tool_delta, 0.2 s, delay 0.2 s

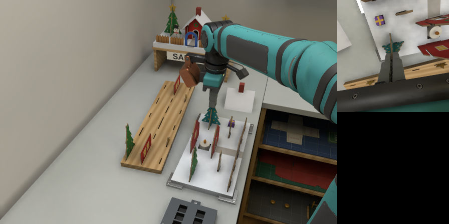R 133 571 807, 0 100 0, -35 0 -94, 2. Camera 1497, -1 60 80, 100 1 0

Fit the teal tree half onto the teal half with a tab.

R501500507500500500498
